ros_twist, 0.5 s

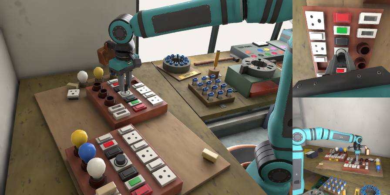R 616 -290 95, 0 0 -100, 84 55 0, 25. Base. Camera 747 477 568, -23 -80 -56, -97 26 3

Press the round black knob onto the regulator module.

twist: {linear: {x: -0.001, y: 0.000, z: -0.006}, angular: {x: 0.00, y: 0.00, z: 0.00}}
gripper: {position: 0.015}
cmd_vel: {linear: {x: 0.000, y: 0.000}, angular: {z: 0.000}}
